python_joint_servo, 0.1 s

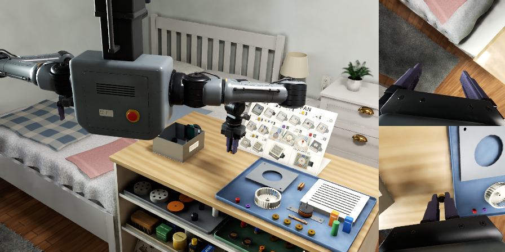R joints 86 81 -104 133 -78 -12 -16, 297 -366 131, -1 0 -100, -40 -92 0, 17. L joints 102 83 -108 128 -84 -3 -46, 331 401 182, 1 0 -100, 0 -100 0, 94. Torso joints 491. Base. Camera -1273 -488 1004, 88 18 -44, 20 -98 2
right.servo_j([1.509, 1.422, -1.808, 2.319, -1.359, -0.204, -0.283])
right.gripper.move(0.017)
left.servo_j([1.779, 1.452, -1.888, 2.233, -1.464, -0.055, -0.799])
left.gripper.move(0.094)
torso.move(0.491)
base.move(0.000, 0.000, 0.000)

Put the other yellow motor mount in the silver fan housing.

right.servo_j([1.526, 1.243, -1.800, 2.265, -1.365, -0.183, -0.163])
right.gripper.move(0.000)
left.servo_j([1.778, 1.454, -1.889, 2.233, -1.462, -0.055, -0.801])
